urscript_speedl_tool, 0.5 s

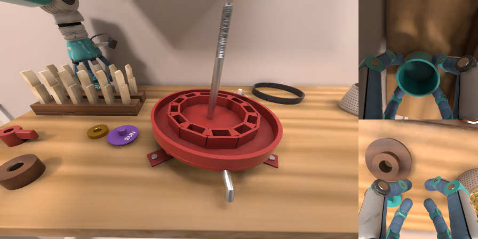R 624 81 256, 0 100 1, -77 -1 64, 29, tips 0 -22 123, 21 0 123, 0 21 123, -21 0 123. L -267 141 429, 10 99 10, 78 -2 -62, 57, tips 0 35 123, 36 0 123, 0 -35 124, -36 0 123. Base. Head -12 34. Camera 172, 0 56 83, 100 0 0

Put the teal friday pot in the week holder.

speedl(in_tool([0.000, 0.000, 0.000, 0.00, 0.00, 0.00]), a=5) # right
rq_move(196) # right
set_thumb([0.000, 0.000, 0.000]) # right
set_index([0.000, 0.000, 0.000]) # right
set_middle([0.000, 0.000, 0.000]) # right
set_ring([0.000, 0.000, 0.000]) # right
speedl(in_tool([0.004, 0.000, -0.025, 0.00, 0.00, 0.00]), a=5) # left
rq_move(179) # left
set_thumb([0.000, -0.028, -0.010]) # left
set_index([-0.040, 0.000, -0.014]) # left
set_middle([0.000, 0.040, -0.016]) # left
set_ring([0.040, 0.000, -0.014]) # left
set_base([0.000, 0.000, 0.000])
set_head([0.00, 0.00])
